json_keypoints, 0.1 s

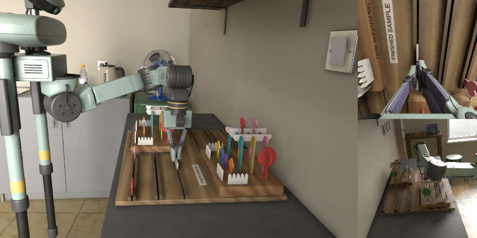R 615 -213 46, 0 0 -100, -100 1 0, 3. Base. Camera 501 -1075 386, 13 96 -25, 99 -13 3
{"arm": {"points": [615.6, -212.2, 166.5, 626.9, -212.9, 46.4, 603.5, -212.6, 46.5]}, "base": [0.0, 0.0, 0.000]}

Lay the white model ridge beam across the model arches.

{"arm": {"points": [615.5, -212.2, 173.5, 625.2, -212.9, 53.4, 605.2, -212.6, 53.5]}, "base": [-0.1, -0.2, 0.000]}
